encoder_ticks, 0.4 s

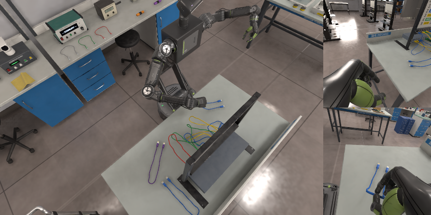R joints 45 59 -50 99 106 -70 -25, 407 -210 128, -35 20 -91, 52 85 -1, 0, tips 18 37 107, 19 52 109, 7 44 67, -10 42 60, -21 41 54. L joints -27 65 54 103 114 -86 5, 332 421 284, -11 -63 -77, -99 17 1, 14, tips 15 -26 124, 15 -67 126, 7 -44 74, -10 -40 66, -21 -39 60. Torso joints 449. Base. Camera 797 -855 1322, -40 30 -87, 68 74 -6
2565,2723,1478,3176,3254,1252,1767,0,18,37,107,19,52,109,7,44,67,-10,42,60,-21,41,54,1744,2784,2666,3218,3342,1068,2106,14,15,-26,124,15,-67,126,7,-44,74,-10,-40,66,-21,-39,60,449,0,0,2048

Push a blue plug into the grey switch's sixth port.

2474,2773,1483,3172,3261,1308,1665,0,18,41,105,19,48,106,7,44,66,-10,42,60,-21,41,53,1744,2784,2666,3219,3342,1068,2107,14,15,-26,124,15,-67,126,7,-44,75,-10,-40,65,-21,-39,60,449,0,0,2048
